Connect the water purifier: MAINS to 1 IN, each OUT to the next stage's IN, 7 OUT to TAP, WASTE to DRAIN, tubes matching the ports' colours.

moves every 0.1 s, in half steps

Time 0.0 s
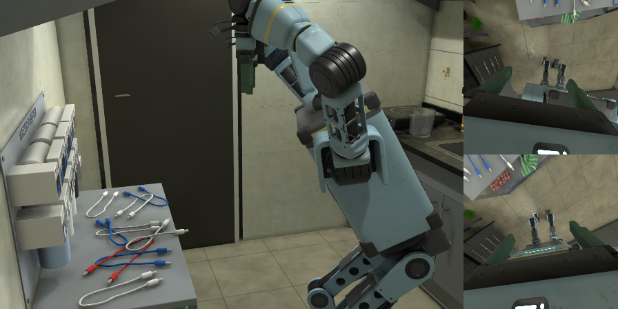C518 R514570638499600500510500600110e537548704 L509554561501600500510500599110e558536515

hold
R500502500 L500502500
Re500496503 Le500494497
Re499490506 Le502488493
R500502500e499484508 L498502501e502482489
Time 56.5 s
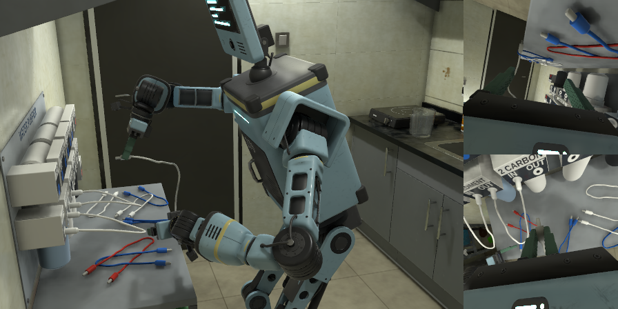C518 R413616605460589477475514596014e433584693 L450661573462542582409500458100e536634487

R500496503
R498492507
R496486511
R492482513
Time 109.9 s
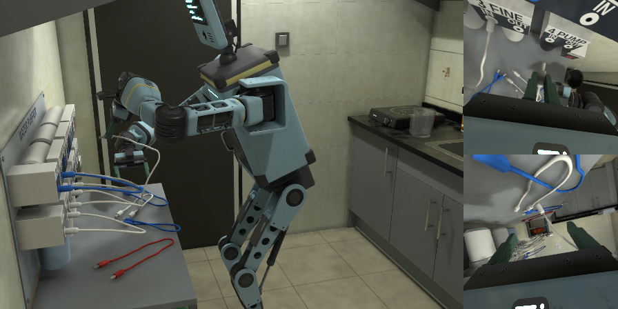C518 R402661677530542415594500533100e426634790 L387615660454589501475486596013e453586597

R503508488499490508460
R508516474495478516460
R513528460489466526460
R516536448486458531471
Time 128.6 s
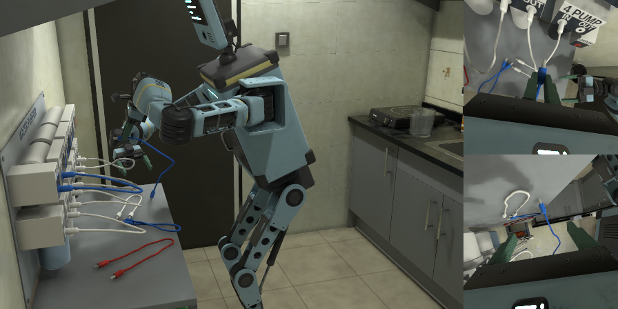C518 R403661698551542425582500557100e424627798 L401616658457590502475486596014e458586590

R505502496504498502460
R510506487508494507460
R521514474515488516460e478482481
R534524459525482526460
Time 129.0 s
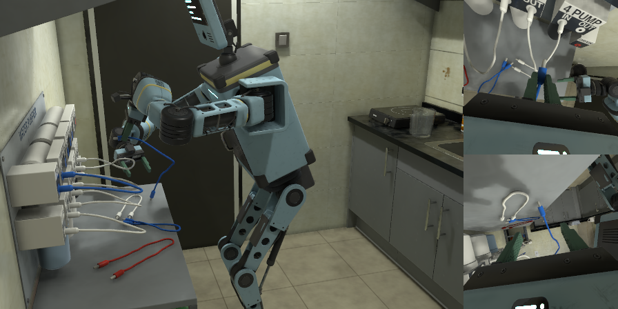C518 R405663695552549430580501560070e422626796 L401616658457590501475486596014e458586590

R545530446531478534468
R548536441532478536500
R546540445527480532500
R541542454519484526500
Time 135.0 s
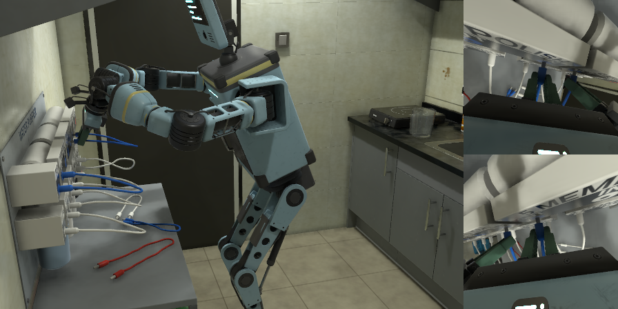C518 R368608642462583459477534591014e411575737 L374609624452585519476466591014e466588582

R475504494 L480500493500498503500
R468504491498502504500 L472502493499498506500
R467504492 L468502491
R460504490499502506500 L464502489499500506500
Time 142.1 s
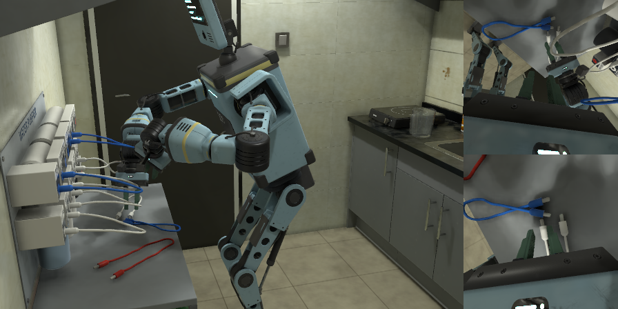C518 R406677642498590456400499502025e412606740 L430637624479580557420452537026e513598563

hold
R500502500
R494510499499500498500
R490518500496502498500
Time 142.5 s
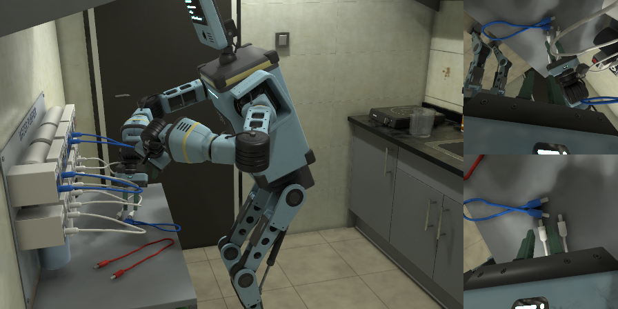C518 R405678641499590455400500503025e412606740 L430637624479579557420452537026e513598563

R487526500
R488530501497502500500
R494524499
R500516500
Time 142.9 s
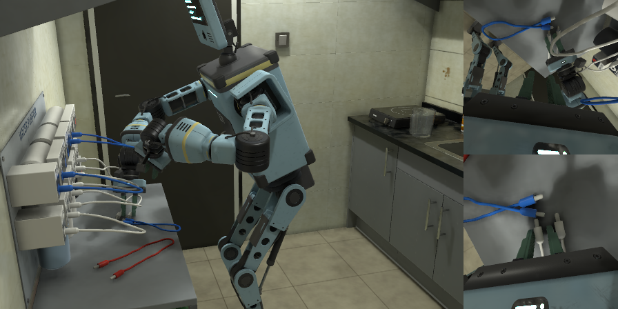C518 R403683641498589454400500504025e414610740 L430637624479580557420452537026e513598563

hold
R500504500
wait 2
R500504500500500500475 L500500500502500499540
L500500500502500499540
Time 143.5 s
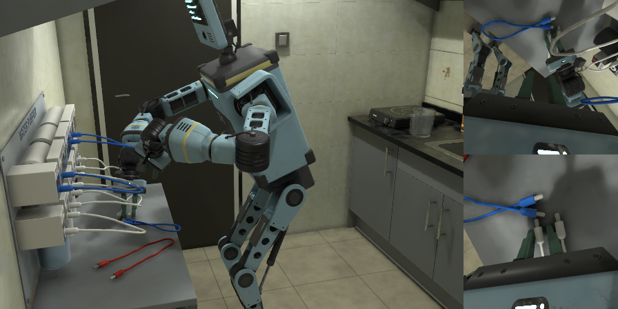C518 R403683641498588453400500504017e414611740 L430637624479579557420452536034e513598563

L499500498500500500540
L497500500500500500540
L498500501500500500537
hold
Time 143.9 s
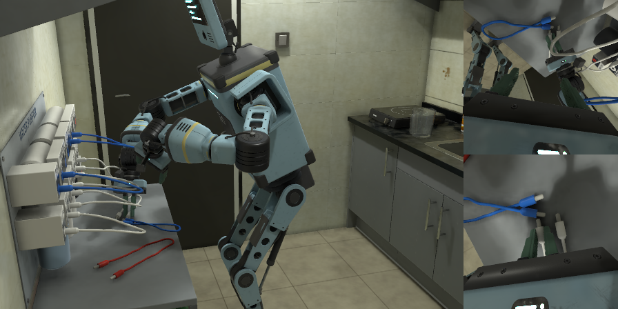C518 R403683641498588453400499504014e414611740 L430637624479579557420452536092e513598563

hold
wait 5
R498500501
R501496502
R506492501
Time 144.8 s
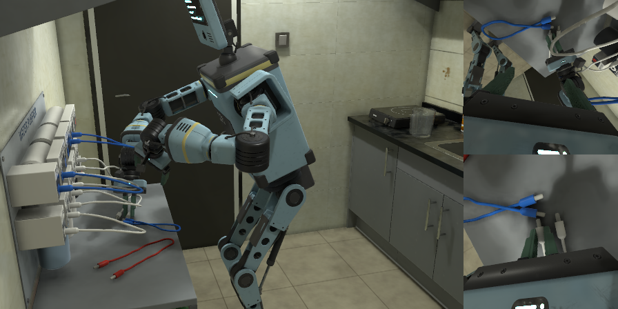C518 R403683641497589454400499504014e414611740 L430637624479579557420452536100e513598563

R512488503
R519486506
R526486508
R533486510e493484510
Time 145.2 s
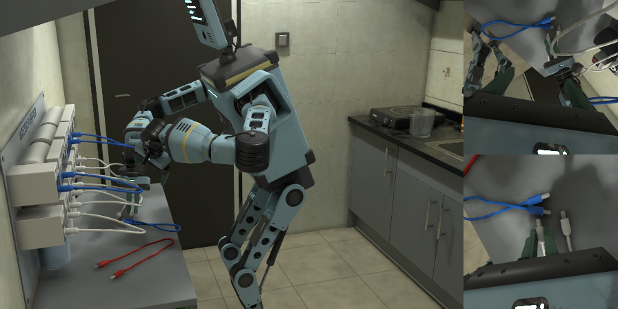C518 R407680642497588453400499504014e412609742 L430637624479579557420452536100e513598563

R541486512e493484510
R548486511e493488510
R555490514e494494512
R559486516e496494511 L500500500
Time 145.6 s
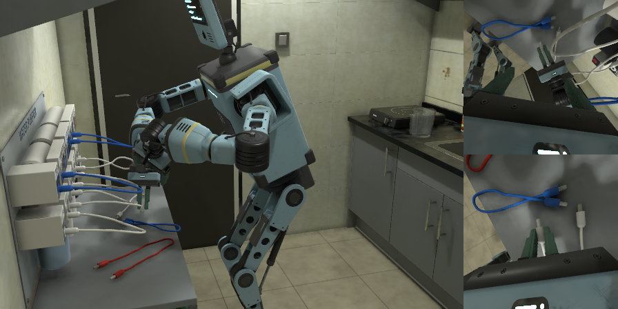C518 R417678645497588454400499504014e411606744 L430637624479579557420452536100e513598563

R559482516e496492511
R553478518500500497500
R546472515500502497500
R536462515500506497500
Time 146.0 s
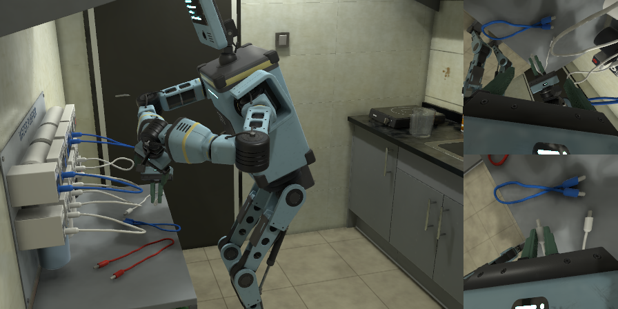C518 R429673649498588453400500505014e410604746 L430637624479579557420452536100e513598563

R531456514500508497500
R522448513500512497500
R514438512500514497500
R504432512499516496500e492460509
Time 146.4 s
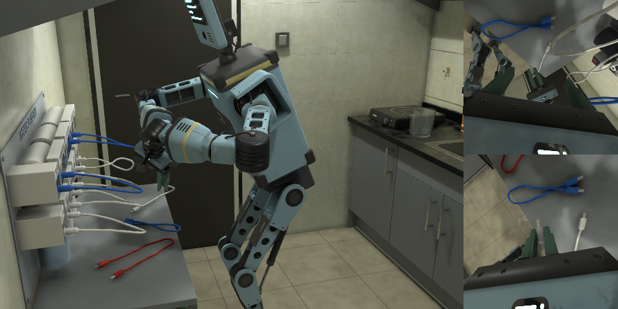C518 R434661652496588454401502514014e408600748 L430637624479579557420452536100e513598563

R493426510500520493500
R486420508500522493500
R483420508500524493500
R479420506498526494500
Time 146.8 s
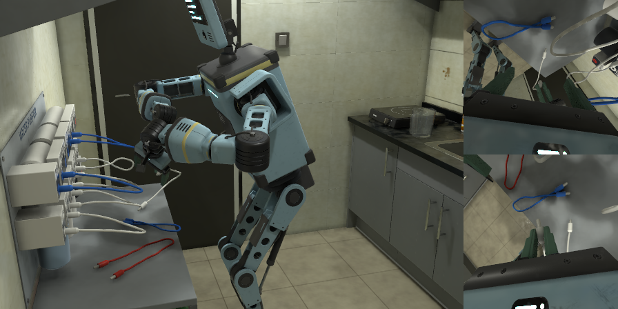C518 R432644654493588454405508530014e407591751 L430637624479579557420452536100e513598563

R476422505498528494500
R474420505498528494500e498454507
R470420503497526492500e499452506
R466422501497526492500
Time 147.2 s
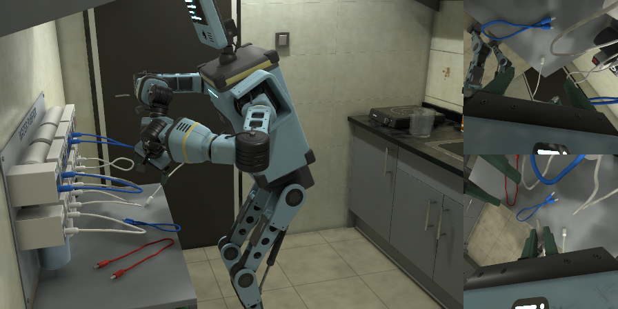C518 R426627655488588454413513548014e406582753 L430637624479579557420452536100e513598563

R464422502497528492500 L501498504
R460422507497530492500 L500496517
R457428512495530494500 L501492534
R454436522494532495500 L502488556
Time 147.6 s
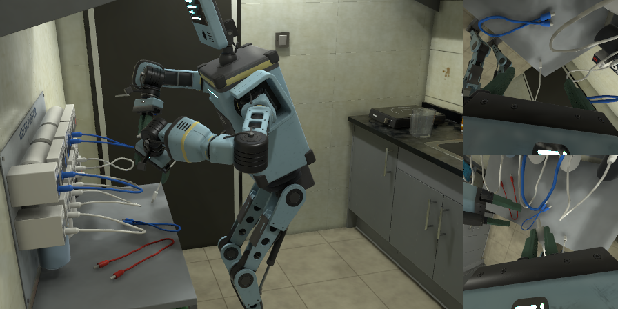C518 R418610656483587455427519565014e406574755 L430636627479579557420452536100e511598563

R451444534494534495500e501468534 L503484578
R448452544494534495500 L502484596505496496500e448510511
R447464552494534495500 L502486606508488491500
R449478558494534495500 L503498608514480482500
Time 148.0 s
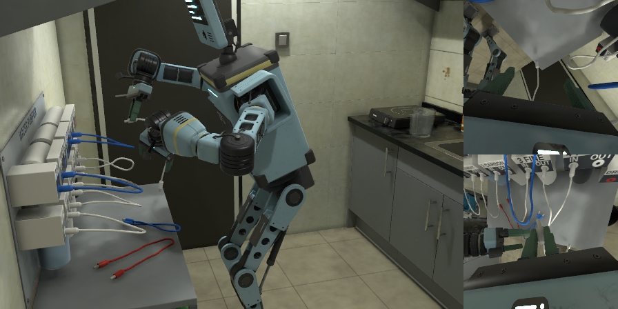C518 R406599666474586456447526581014e406569764 L431633647479578558417454532100e501601566

R452494559494532495500 L502516599524474475500
R456510558494528495500 L499536588532466469500
R463526558495524496500 L496554575539458466500
R468536551498520497500 L493566568545454466500
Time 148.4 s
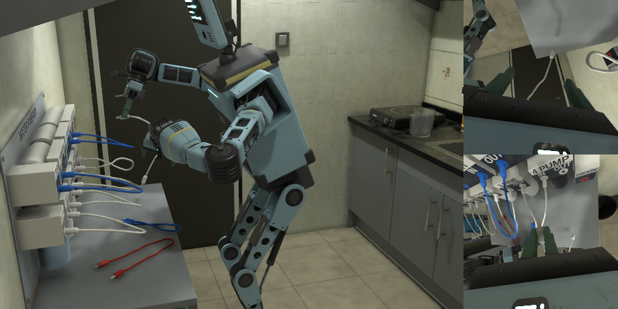C518 R397601678468585457466532589014e406572777 L431640667480569570404471501100e493611571

R475538544498516497500 L490574563548454471500
R481538532497512500500e504518535 L484572552546460478500
R487536522497508500500 L478566541538466484500e518562527
R494534512499504498500 L474554529527474490500e506546525
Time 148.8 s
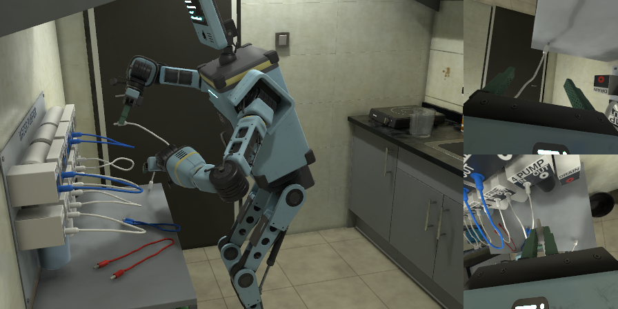C518 R392609686465584459475534591014e407577784 L427655679468549581406494466100e496626577

R498530504 L473540520518484494500e501534524
R500526500 L477528510510492497500
R500518500 L480514500
R500512500 L488508497
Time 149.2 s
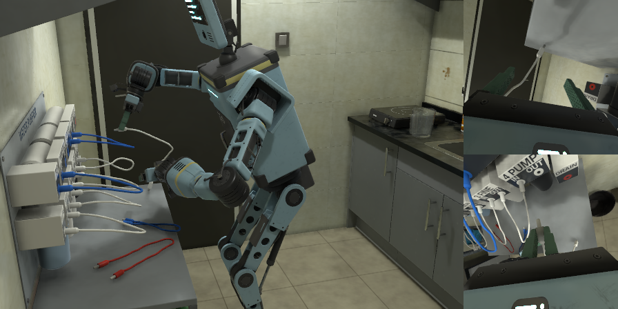C518 R392615686465584459476534591014e407580785 L422661682462542583409500458100e496631581

hold
hold
hold
hold
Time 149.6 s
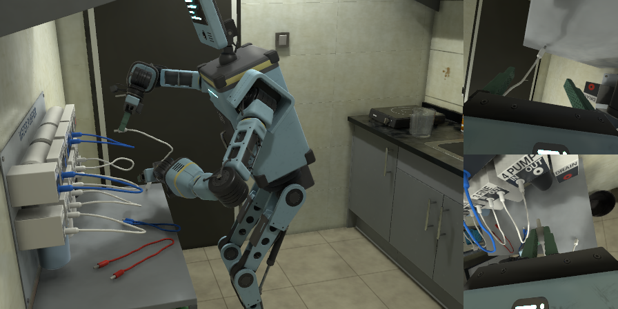C518 R392615686465584459476534591014e407580786 L422661681462542583409500458100e496631581

L498510511498500507460
L492522526496500515460
L487542550495500526460
L482554566494502535460
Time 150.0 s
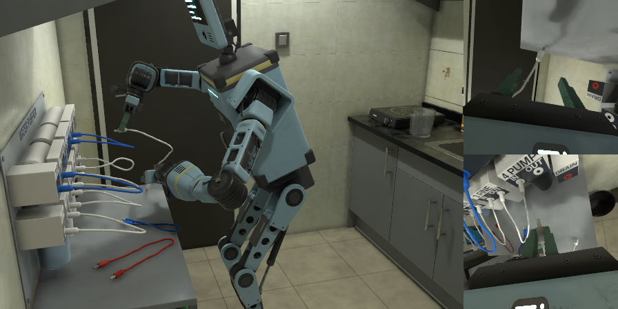C518 R392615686465584459476534591014e407580785 L420666687458540582410489459067e495637585

L478556574492502533471
L474550572495500526500
L476536558496500515500
L478524541498500507500
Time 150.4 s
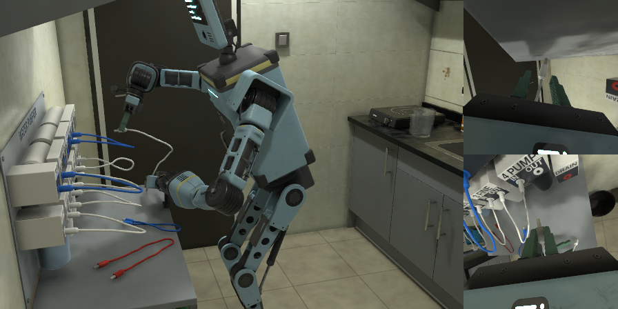C518 R392615686465584459476534591014e407580785 L415676702452534581413470461038e491648600

L484512525
L492506513e488504511
L496502505
hold
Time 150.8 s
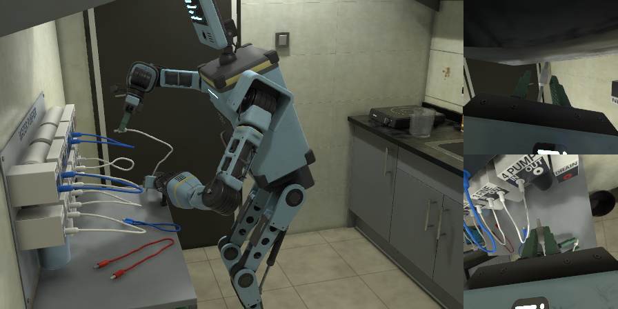C518 R392615686465584459476534591014e407580785 L413678706451533581414469461038e489650603

hold
hold
L500500500500500500462
hold
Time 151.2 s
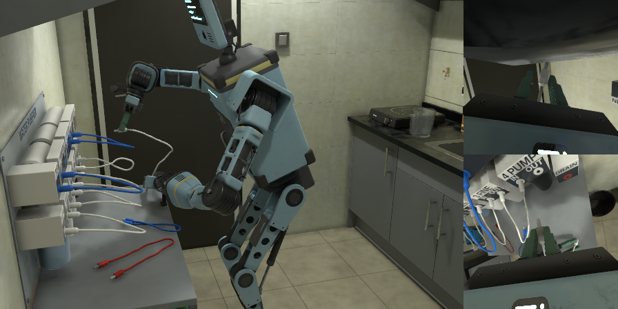C518 R392615686465584459476534591014e407580785 L413678706451534581414469461024e489650603

hold
hold
hold
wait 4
L500492500
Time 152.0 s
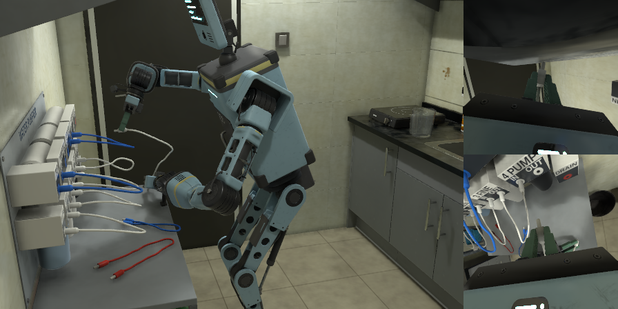C518 R392615686465584459476534591014e407580785 L413678706451534581414469461014e489650603

L500478497
L501456492
R501498502 L503436488499502498500
R504492509497502500500 L502418479489508496500
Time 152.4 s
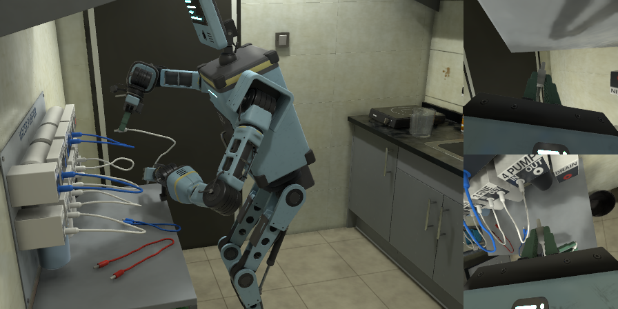C518 R392615687465584459476535591014e407580786 L413667704453535581413469462014e490649602

R510484520493502498500 L498410471480514493500e452442459
R518470537488500497500 L492416469466524491500e419410458
R524458552482500496500 L482424466453534490500
R523456558476500495500 L474430462443540490500
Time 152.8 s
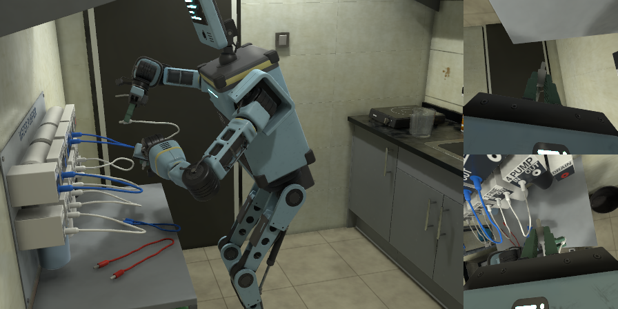C518 R396608695467580450478545586014e410580796 L410650696471560574406467489014e474632594

R518462554472500493500 L467432460436544495500
R500482533472500493500 L464432459435546504500
R476508505472500493500 L460432457436546511500
R453536478472500493500 L455430454437544520500
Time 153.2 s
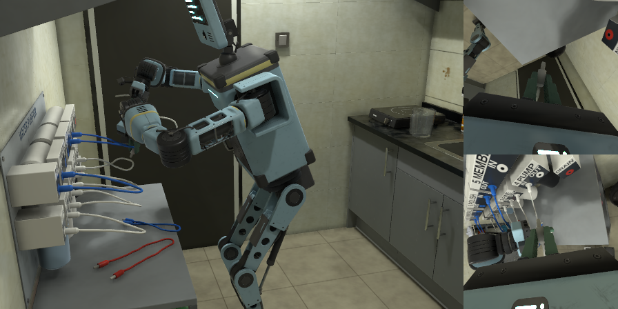C518 R394606700471569434480563575014e417585811 L402635687487589544412469537014e454606600

R438554461474500495500 L454428455440544527500
R434562452476500495500e492548479 L452426456445544534500
R432566449481502494500 L448422457448544541500
R434568445486502498500 L442428459453544548500e495426506
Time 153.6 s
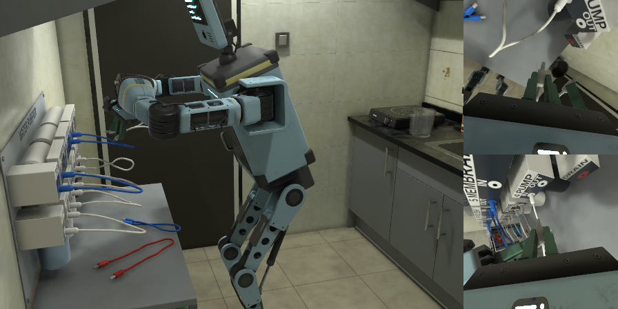C518 R380619690473559424484575564014e416596807 L391619677471595513440471575014e447586606

R438568444492500499500 L434434465461542552500e505442494
R442562446 L426448468472538546500e507466490
R447554450 L422462473479532538500e506486491
R453544460 L428480477488520527500e502498496
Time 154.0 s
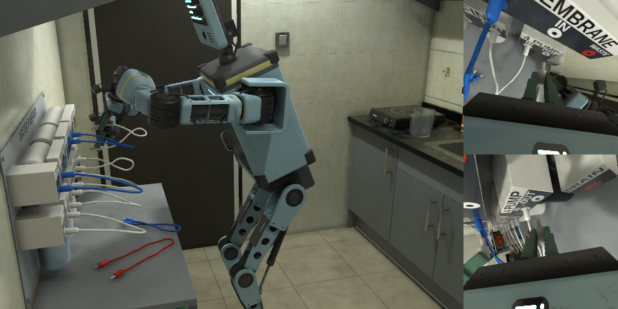C518 R368632679474557422484577562014e412603795 L375609671444583506471474592014e448578605

R461528472 L438490484493512518500
R475516486 L458500491
R485508494 L479504496
L492502499
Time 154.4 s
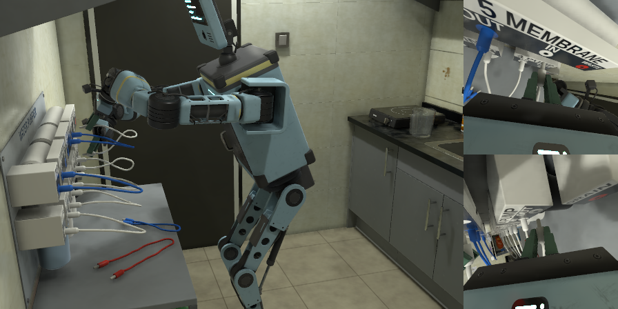C518 R362635676474557422484577562014e411605789 L367609669440580507476474594014e447578606

hold
R500500500
hold
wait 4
R493498498 L493500498
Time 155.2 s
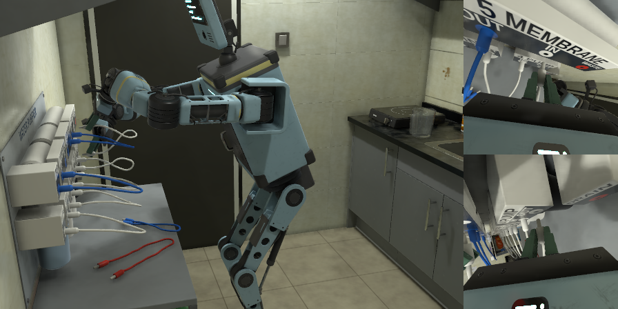C518 R362635676474557422484577562014e410605789 L367609669440580507476474594014e447578606

R485498496 L485498496500500503500
R479500496 L478498497
R476500495 L475500494
R475498494 L475500494500500503500
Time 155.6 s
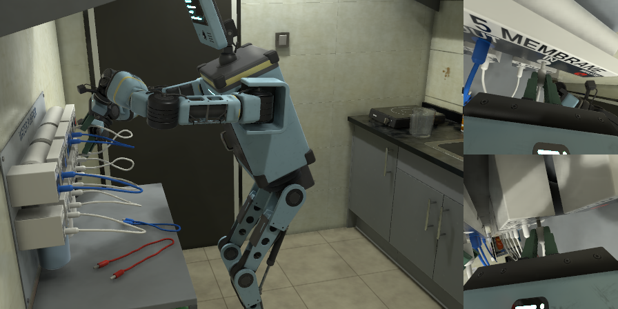C518 R358635675474558422484577562014e410605786 L362609668439579506476474594014e446579607

R474498492500502503500 L472500493
R467500492498504504500 L471500492498498504500
R461500492498504504500 L463500490
R461500492498504504500e495494484 L463500490499500506500
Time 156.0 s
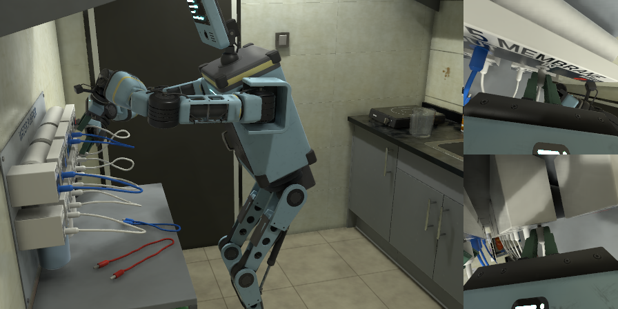C518 R356635674474558423484576563014e409606783 L360609667440580505475475594014e445579610

R454500489498506507500 L459500488500500507500
L459500488
L466500491
hold
hold
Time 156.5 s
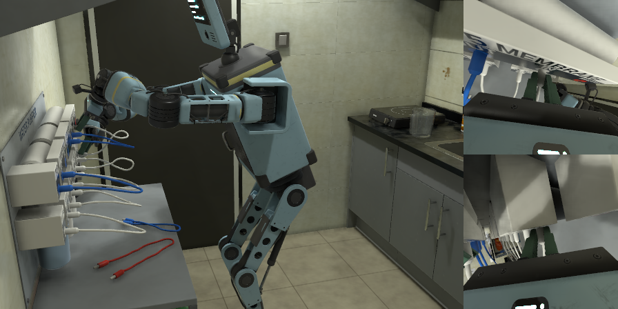C518 R355635674474558423484576563014e409605781 L359609667440579506476475594014e445580611

R468498494 L470500493
R474498495495504504500 L475500494
R483498498497504502500 L485500496501500504500e504492495
R493498500498502501500 L494500499501500502500
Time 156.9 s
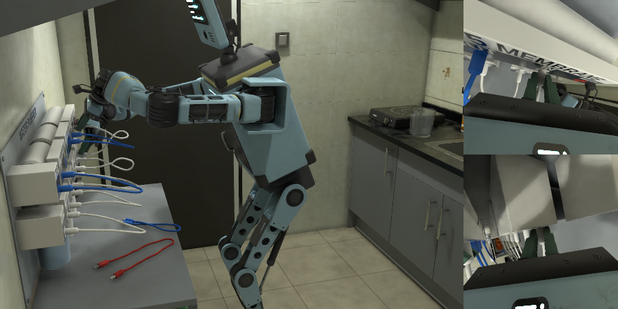C518 R355635674474558423483576563014e409605782 L359609667439579506476475594014e445579610

R498498501 L500500500
R502498503498500501500 L506500501
R502498503 L506498501502500499500
hold
